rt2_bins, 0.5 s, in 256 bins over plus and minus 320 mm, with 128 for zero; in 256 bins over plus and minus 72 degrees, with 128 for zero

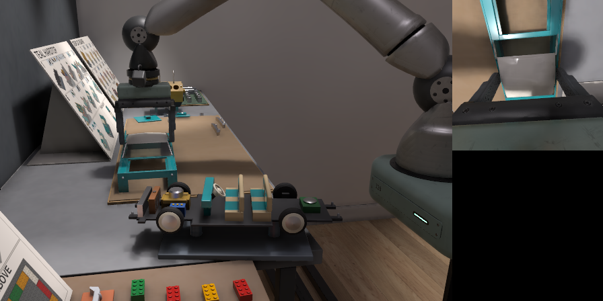R 600 -224 74, 0 0 -100, 100 1 0, 99. Base. Camera 581 687 323, -17 -94 -30, -98 17 0

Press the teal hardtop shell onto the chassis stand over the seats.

0 128 129 136 128 128 125 68 128 128 128
